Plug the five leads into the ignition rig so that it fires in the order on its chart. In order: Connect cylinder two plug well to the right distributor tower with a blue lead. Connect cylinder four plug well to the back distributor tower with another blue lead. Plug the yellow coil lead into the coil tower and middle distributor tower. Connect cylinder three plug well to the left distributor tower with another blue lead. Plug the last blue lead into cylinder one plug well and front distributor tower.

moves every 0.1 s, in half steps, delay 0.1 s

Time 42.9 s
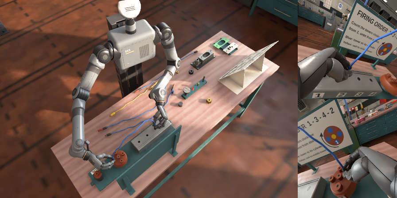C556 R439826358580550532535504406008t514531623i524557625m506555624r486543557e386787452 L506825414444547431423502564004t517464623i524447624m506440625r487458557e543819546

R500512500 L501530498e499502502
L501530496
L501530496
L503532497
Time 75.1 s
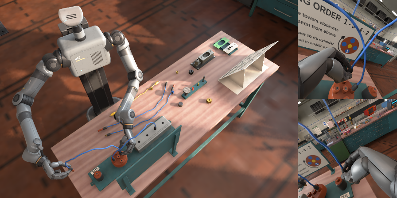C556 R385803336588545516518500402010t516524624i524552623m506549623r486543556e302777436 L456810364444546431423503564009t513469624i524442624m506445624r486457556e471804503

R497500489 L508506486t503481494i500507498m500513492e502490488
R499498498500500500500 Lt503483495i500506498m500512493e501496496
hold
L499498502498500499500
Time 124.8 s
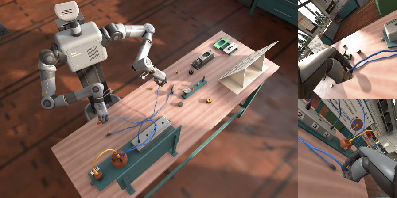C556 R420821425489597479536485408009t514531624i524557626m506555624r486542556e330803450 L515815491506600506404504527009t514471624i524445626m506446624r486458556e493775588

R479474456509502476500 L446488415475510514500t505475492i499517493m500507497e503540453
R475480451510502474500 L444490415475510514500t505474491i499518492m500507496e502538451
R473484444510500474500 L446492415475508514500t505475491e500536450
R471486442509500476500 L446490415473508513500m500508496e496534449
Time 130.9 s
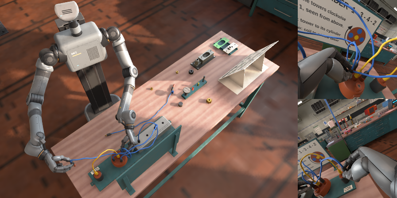C556 R385803346587546516518500402009t514531624i524557625m506555625r486542556e311793447 L457824371446548431423502563008t514470624i524445626m506447624r486458556e461802509

R519502520500502500500 L501500498t502504500i501488500m500485501r500504507e511494499
R522502523 Lt502506500i501488499m500487501r500502507e504498499
R526500526501502498500 Lt502506500i501487499m500491501r500500506
R529500529501504498500e489508518 L500498500t501504500i500496499
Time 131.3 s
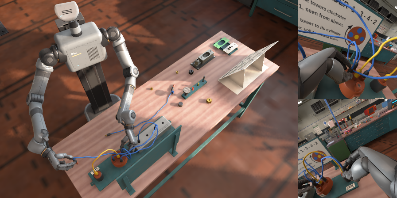C556 R389804350588546515517500402009t514531624i524557625m506555625r486542556e309795450 L457824371446549432422502563021t516473624i525435626m506435625r487461563e463802509

R532500534500504500500e489510518 L504496507t500501500
R534500539500504500500 L510494515
R538500542500504500500 L514494523t500499500
R541500543500504500500t504520494i499486494m500494497 L512492531
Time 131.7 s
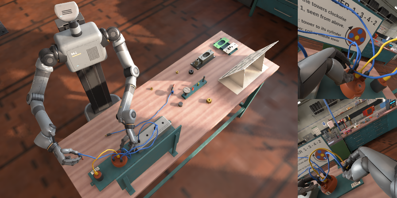C556 R396804357588545513514500401009t514531624i524557625m506555625r486542556e307798454 L458823373446549432422502563028t517476624i526431625m506431625r487459567e464802511

R541502543500504500500t503519494m500495497 L499486546
R541500543500504500500i499487495 L484476560
R540498543500504500500 L478470575
R539498545500504500500 L484470583499496502500
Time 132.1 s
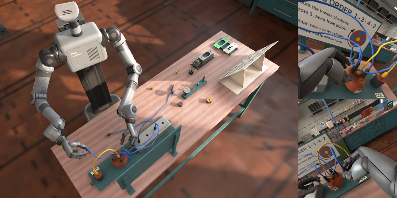C556 R405804366589545510511500401009t514531624i524557625m506555624r486542556e309803459 L457820382446549432422502563027t517475624i525431625m506431625r487459567e468806520

R541502545500504500500 L509472584499490502500e511522576
R541502543500504500500 L537474582499486502500e515514577
R542502541500504500500 L554476578498486501500e514510575
R540502541500504500500 L561478576498484501500e512506574
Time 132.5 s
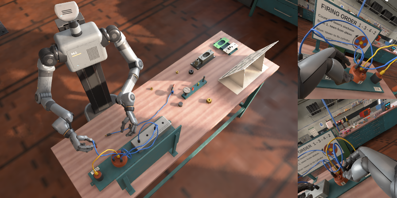C556 R414803376589545507508500400009t514531624i524557625m506555624r486542556e314809464 L460813401450549428418502557027t517475624i525431625m506431625r487459567e470811537

R537500538500504500500 L563480575499482502500e510502572
R532498534500504500500 L563478575499482502500e506498571
R528500531500504500500 L560480572499484502500e503496568
R525502528 L559480569498484501500e502496563
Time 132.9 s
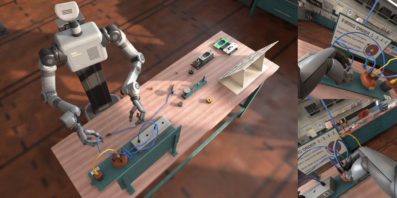C556 R422803384589545504504500400009t514531624i524557625m506555624r486542556e320814470 L474808417460547422411501546027t517475624i525431625m506431625r487459567e472812553

R522502523500502500500 L553484561498486501500e501494554
R519500520 L544486550499488502500
R516500517 L533488537499490502500
R511502512500502500500 L523492528500492500500
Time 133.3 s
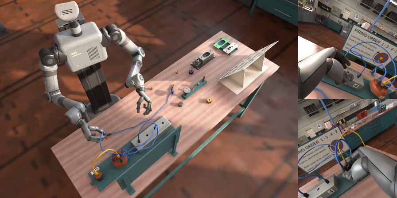C556 R427803390589545502502500400009t514531624i524557625m506555624r486542556e325817474 L485804431468546417407501537027t517475624i525431625m506431625r487459567e473811566

R505500506 L511496514500496500500
Rt505519495 L503498503
hold
hold
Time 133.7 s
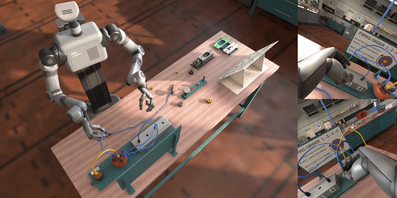C556 R428803392589545501501500400009t514531624i524557625m506555624r486542556e326818475 L489803435470546416406500533027t517475624i525431625m506431625r487459567e472810569

hold
B500500501
B500500509
B500500523
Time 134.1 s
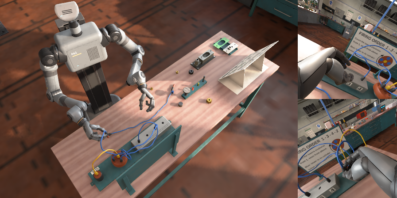C556 R428804391589545501501500400009t514531624i524557625m506555624r486542556e326818475 L489803435471546416406500533027t517475624i525431625m506431625r487459567e472810569

R504500501 B500500540
L503502503 B500500554
R505498504 L504500506 B499500563
R503498503 B499500568
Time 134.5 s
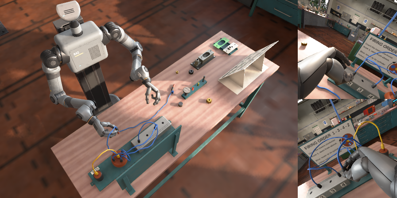C556 R448804399588545513514500401009t514531624i524557625m506555624r486542556e334818470 L502804450482546413402500521027t517475624i525431625m506431625r487459567e469810579

B500500569
B500500566
B499500558
B499500547
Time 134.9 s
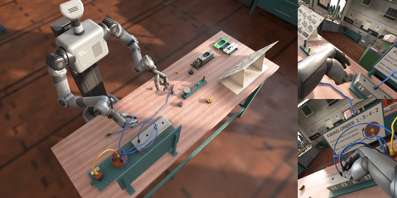C556 R476804418584545531534500406009t514531624i524557625m506555624r486542556e350818463 L518803479500546411400500500027t517475624i525431625m506431625r487459567e459810598

L498500499 B500500534
R497500497t504521493i499488496m500492496 B500500518
Rt505523492i499487495m500491496 L498500496
R497500495t505525491i499486494m500490495
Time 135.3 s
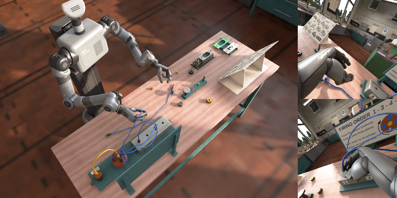C556 R486804427581545538542500409008t514531624i524557626m506555624r486542556e359818461 L523803492508546411400500491027t517475624i525431625m506431625r487459567e452810606

Rt505527490i499484494m500489495
R499498502 L500500500
hold
L500500500
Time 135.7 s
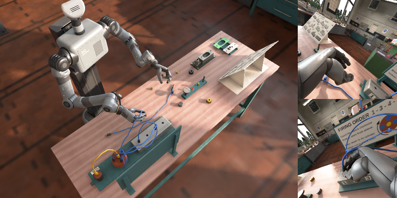C556 R485803426581545538542500409007t514532624i524558626m506555625r486542556e358818461 L523803490508546411400500492027t517475624i525431625m506431625r487459567e453810606

hold
R500500500
hold
hold
R497502500500506500500 L501500496500502500500
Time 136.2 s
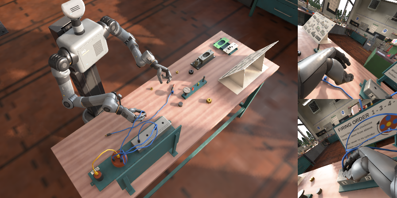C556 R485804426581545538542500409007t513532624i524558626m506555625r486542556e358818461 L523803490508546411400500492027t517475624i525431625m506431625r487459567e453810606

R492502501500514500500 L502500491500504500500
R489504501499520502500 L503500490500506500500
R486506501499526502500e502512544 L502498489500508500500
R484506500497530500500e499510541 L503500487500508500500
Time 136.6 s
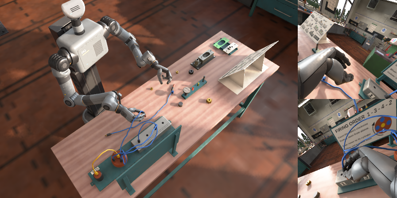C556 R484804426584546530534500406007t513532624i524557626m506555625r486542556e359820467 L523803489505546411400500494027t517475624i525431625m506431625r487459567e454810605

R483508501497532500500e500510540 L503500484500508500500
R483508501500534500500e503508537 L503500481500510500500
R484508500500536500500e504506532 L504500480500510500500
R484508500497536500500e505504525 L505500478500512500500
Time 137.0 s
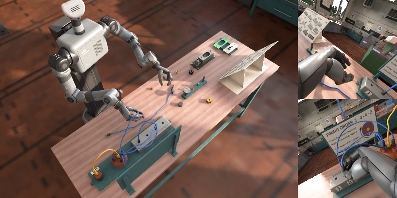C556 R480806425588546508510500400007t513532624i524557626m506555625r486542556e359822475 L523803485499546411400500501027t517475624i525431625m506431625r487459567e459808605

R483508498497534500500e505502515 L504500477500512500500
R483506498499534502500e508500507 L505500475500512500500
R486508498499536502500t506524492i499485495m500490495r500501500e513498498 L505500475500514500500
R490508494498536499500t506526491i499484494m500489494e519498490 L505500475500514500500
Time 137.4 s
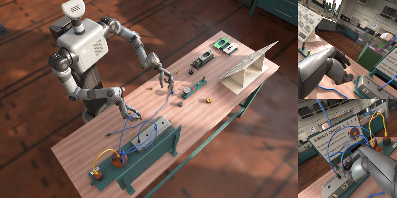C556 R477807424587546484483499402007t513532624i524557626m506555625r486542556e361822479 L524804480491546411401500510027t517475624i525431625m506431625r487459567e464805603

R492510491498534499500t506527490m500488494e523496485 L507500477500512500500
R495512488499534502500t505520494i499487495m500491496e530494481 L507500477500512500500
R500514482499534502500t505522492i499486494m500490495e538492474 L505500478500512500500
R512516474499532502500t505521493i499486495m500491495e549486468 L504500480500510500500
